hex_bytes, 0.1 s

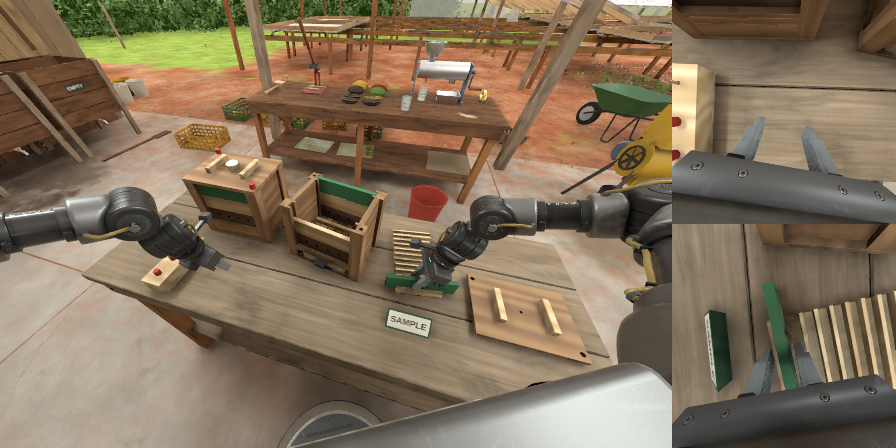R 245 606 359, -30 95 4, 13 0 99, 30. L -350 552 389, 5 94 34, 89 11 -44, 52. Base. Head -11 45. Camera 1480, 0 71 70, 100 0 0

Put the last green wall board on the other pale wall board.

8017FB81D800800800BB080080080080080080087B800800800800800
